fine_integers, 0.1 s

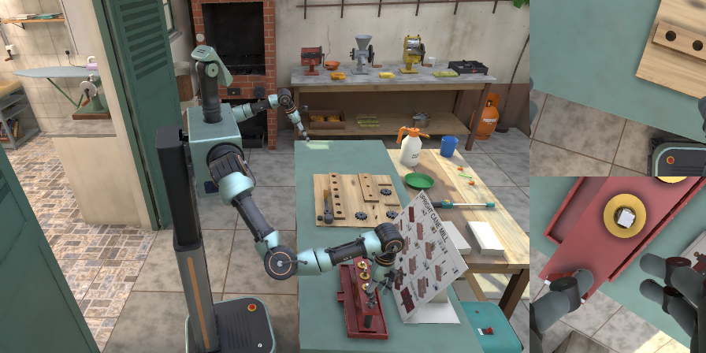R 489 -510 149, 0 0 -100, 89 45 0, 37, tips 0 -29 146, 12 25 146, -12 25 147. L 541 490 253, 44 0 -90, 0 -100 0, 126, tips 0 75 145, 12 -74 147, -12 -74 147. Base. Camera 8 -1210 1100, 15 83 -53, 98 -20 -4
48938,-50962,14884,-16480,-26686,-2,3687,0,-2854,14610,1152,2538,14616,-1151,2548,14650,54070,49034,25268,30571,13,7076,12610,0,7513,14545,1152,-7406,14654,-1151,-7406,14654,0,0,0

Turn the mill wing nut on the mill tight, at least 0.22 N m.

49179,-52911,14896,-16427,-26786,15,3111,0,-2254,14410,1151,2516,14616,-1151,2537,14656,54199,48869,25290,30593,3,7064,12610,0,7514,14544,1152,-7408,14653,-1151,-7408,14653,23,-31,-5
